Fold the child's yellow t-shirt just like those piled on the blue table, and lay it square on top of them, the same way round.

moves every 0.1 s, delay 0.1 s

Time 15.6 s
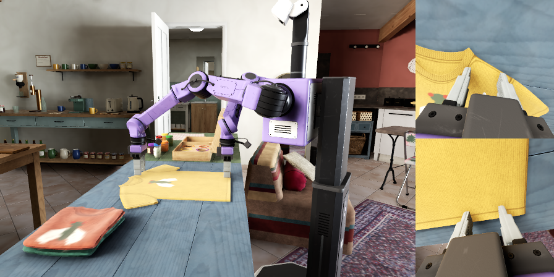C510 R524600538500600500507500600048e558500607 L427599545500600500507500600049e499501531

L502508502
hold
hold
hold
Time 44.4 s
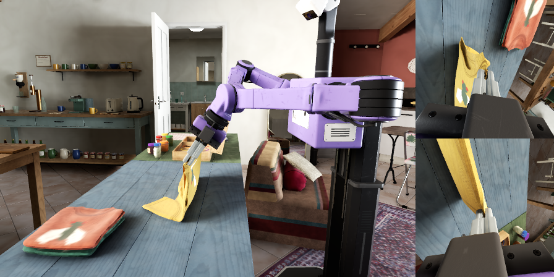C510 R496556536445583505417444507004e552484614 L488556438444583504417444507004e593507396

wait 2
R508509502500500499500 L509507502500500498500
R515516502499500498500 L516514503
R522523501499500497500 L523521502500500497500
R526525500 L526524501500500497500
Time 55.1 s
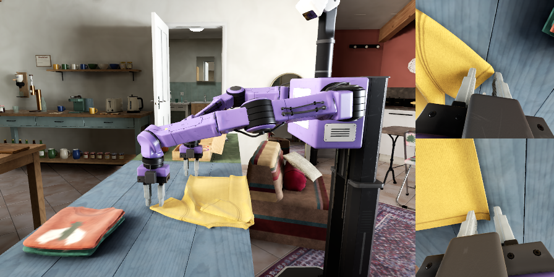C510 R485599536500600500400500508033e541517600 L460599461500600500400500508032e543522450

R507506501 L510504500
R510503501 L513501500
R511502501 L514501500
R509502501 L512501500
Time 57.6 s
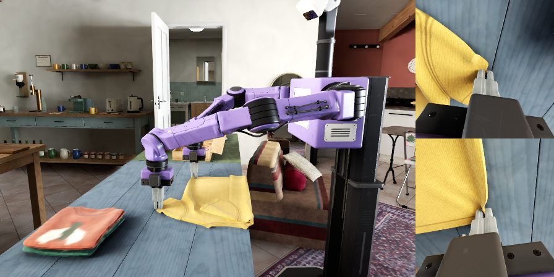C510 R489601536500600500400500508002e541517601 L463601460500600500400500508002e544521445

hold
hold
L504501501500500500505
R501502502500500500505
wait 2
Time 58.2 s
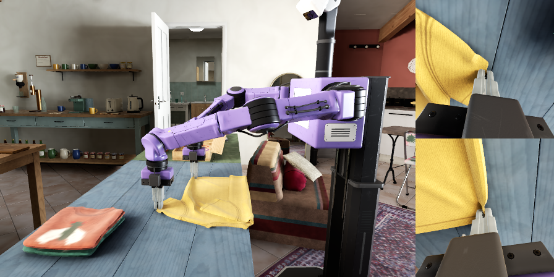C510 R489601536500600500400500508003e541517601 L463601460500600500400500508003e544521445

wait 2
R501499502501500501500 L504495501500500501500
R501496502501500502500 L505489501500500502500e502501494
R502494502501500503500 L505483501500500503500e504499488
R502493502500500504500 L507479501500500504500e506495483
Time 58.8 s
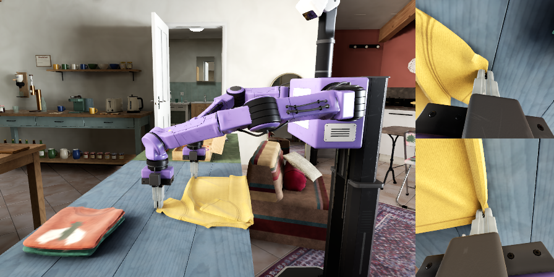C510 R488601536499600500400499508003e541516601 L463600460499600500400499508003e544520444

R504492502500500504500 L509477500500500504500
R504492502500500504500 L510477500500500504500
R505492502500500504500 L512476501501500504500
R505492502501500505500 L514476500501500504500
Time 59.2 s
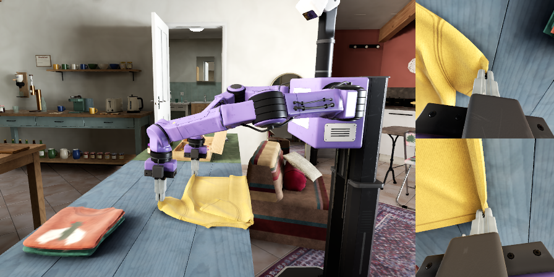C510 R489598536495600500400495508003e541514602 L465593460495600500401495509003e546516437

R507492502501500505500 L518475500501500505500
R509491501501500505500 L521475499500500505500
R510491501500500505500 L525476499500500505500
R511491501500500505500 L528477499500500505500
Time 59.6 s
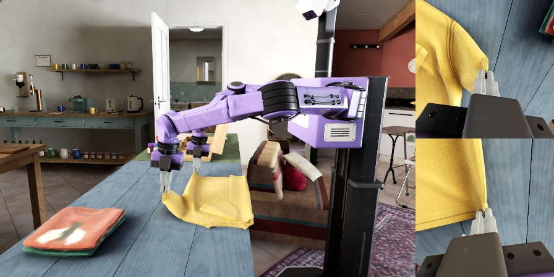C510 R491595536490600501401490508003e542510604 L469586460489599501401489508003e551510429

R511492501500500505500e499497493 L531479499500500504500e522495470
R512492501500500505500 L534480499501499505500e526496468
R513493501501500506500 L537482499501499505500e527498469
R514494501501500506500 L539484498501500505500e531498468
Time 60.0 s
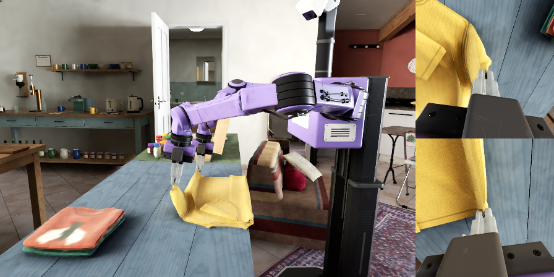C510 R494593536485599501401485508003e543508607 L478579459484599501402484508003e558505419

R515495501501500506500 L541488498500500505500
R516496501501500506500 L542490498500500505500
R515497500500500506500 L543494498500500505500
R515498500500500506500 L543497498500500505500
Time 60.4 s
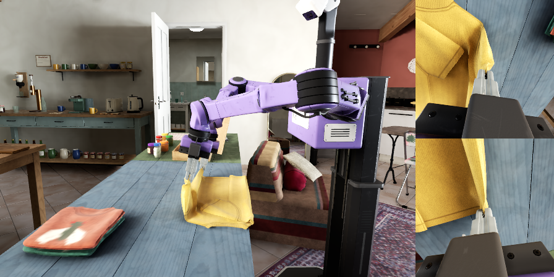C510 R498591535479598502403479508003e544505609 L490575458478597502403477508003e567503410

R515500501500500505500 L543502498501500505500
R515501501501500506500 L542504498501500505500
R515502501501500506500 L540509498500500505500
R514503501501500506500 L538510499500500505500
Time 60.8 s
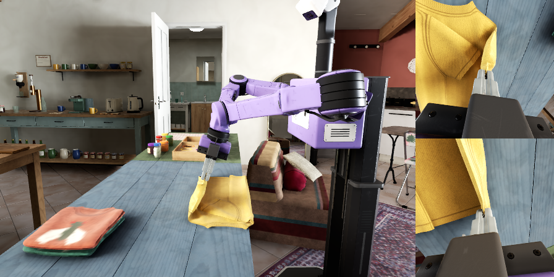C510 R502591535473596502404473508003e544502610 L502575457472596503404472508003e578505402

R513504501501500505500 L535514499500500505500
R511505501500500505500 L532516500500500505500
R510507501500500505500 L529518500501500505500
R509507501500500505500e495505486 L526519500501500505500
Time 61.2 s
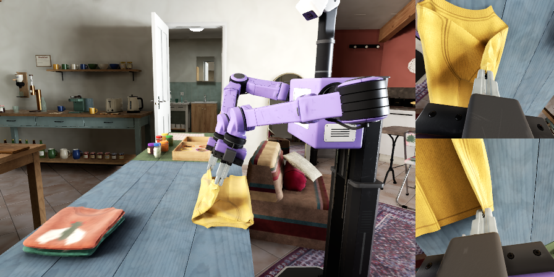C510 R505591535468595503406467508003e545500609 L512579456467594503406466508003e587508398

R508508501501500505500e494507484 L523520500501500504500
R508508501501500505500 L520521501500500504500
R507508501501500505500 L516522501500500504500
R505508502500500505500 L513522501500500504500
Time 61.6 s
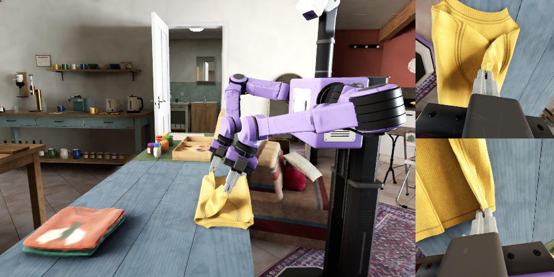C510 R508594534463593503408463508003e544501609 L519585455462592503408462508003e594512395

R504508502500500505500 L511522501500500504500
R503508502500500504500 L508521501500500504500
R503508502500500504500 L506520502500500504500
R502507502 L504518502
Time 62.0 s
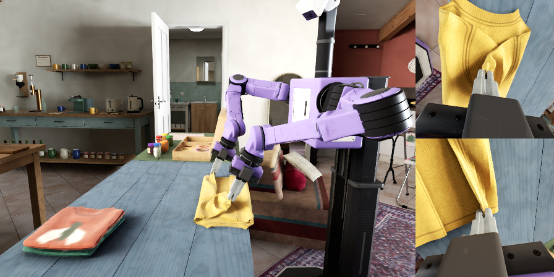C510 R509596534459591503409458508003e544502608 L522592455458591503410458507003e597514394

R502505502500500503500 L504513502500500502500
R501503502 L503508502
R501502502
hold
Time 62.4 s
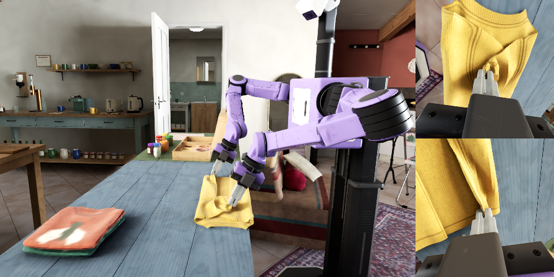C510 R509597534456590503410456508003e543503607 L522595455456590503410456507003e597515394

hold
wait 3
R501501502 L500501503
hold
hold
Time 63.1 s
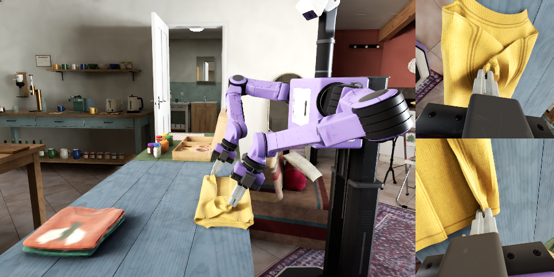C510 R509597534456590503411456508003e543503607 L522596455456590503411456507003e597515394

hold
hold
R501501502500500500521 L502501502500500500521
hold
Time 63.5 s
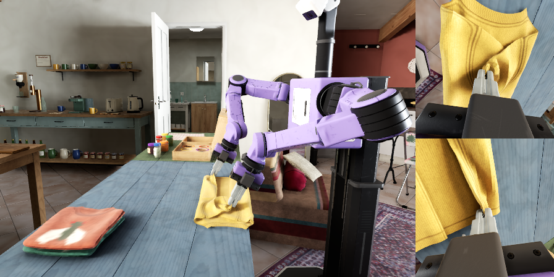C510 R509597534456590503411456508006e543503607 L522596456456590504411456507004e596515395

hold
hold
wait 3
R506496502501500499500 L504497502499500497500
R510490501501500498500 L507493501499500493500
